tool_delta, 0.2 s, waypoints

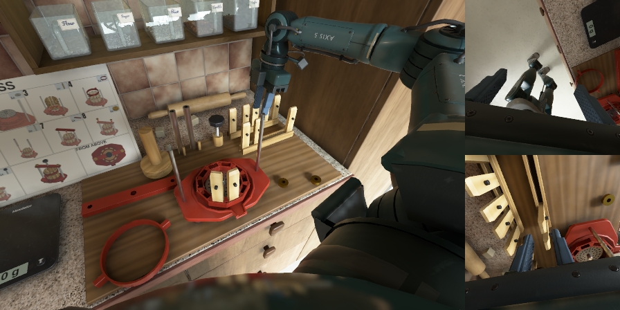R 82 343 543, -15 99 -5, 47 3 -88, 30. L -377 166 -54, 0 100 0, 20 0 98, 110. Base. Head -38 45. Camera 1410, 0 70 71, 100 0 0

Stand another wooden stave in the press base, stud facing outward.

R500500519500500499500 L500500500
